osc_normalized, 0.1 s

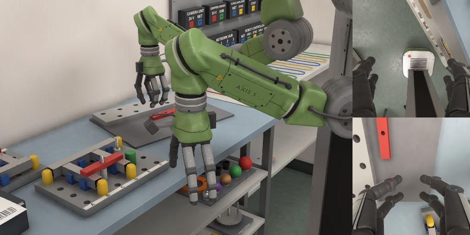R 326 -479 110, 0 2 -100, -43 90 2, 31, tips 19 -23 147, 18 24 147, -18 24 147, -18 -23 147. L 373 109 154, 0 0 -100, 0 -100 0, 126, tips 18 74 147, 18 -74 147, -18 -74 147, -18 74 147. Base. Camera 603 868 606, -24 -90 -38, -96 26 -2

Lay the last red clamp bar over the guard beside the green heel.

[-0.086, -0.131, -0.033, -0.003, 0.006, -0.026, 0.50, 0.000, 0.000, 0.000, 0.000, 0.000, 0.000, 0.000, 0.000, 0.000, 0.000, 0.000, 0.000, 0.000, 0.000, 0.000, 0.000, 0.000, 0.000, -1.00, 0.000, 0.000, 0.000, 0.000, 0.000, 0.000, 0.000, 0.000, 0.000, 0.000, 0.000, 0.000, 0.000, 0.000, 0.000]
